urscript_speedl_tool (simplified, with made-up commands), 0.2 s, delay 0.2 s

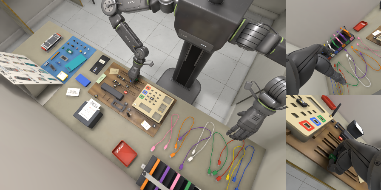R -74 900 455, 0 100 1, -58 0 -82, 6, tips 15 25 90, 15 50 91, 5 37 61, -8 34 54, -18 33 49. L 347 609 106, 0 100 0, 58 0 81, 81, tips 13 10 103, 18 -89 104, 3 -90 105, -11 -90 102, -24 -88 86. Base. Camera 1738, -3 93 36, 100 3 0

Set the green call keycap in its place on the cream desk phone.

right: speedl(in_tool([0.014, 0.009, -0.069, 0.00, 0.00, 0.00]), a=5)
right: rq_move(255)
right: set_thumb([0.000, 0.000, 0.000])
right: set_index([0.000, 0.000, 0.000])
right: set_middle([0.000, 0.000, -0.006])
right: set_ring([0.000, 0.000, -0.006])
right: set_little([0.005, 0.000, -0.004])
left: speedl(in_tool([0.000, 0.000, 0.000, 0.00, 0.00, 0.00]), a=5)
left: rq_move(0)
left: set_thumb([0.000, 0.000, 0.000])
left: set_index([0.000, 0.000, 0.000])
left: set_middle([0.000, 0.000, 0.000])
left: set_ring([0.000, 0.000, 0.000])
left: set_little([0.000, 0.000, 0.000])
set_base([0.000, 0.000, 0.00])
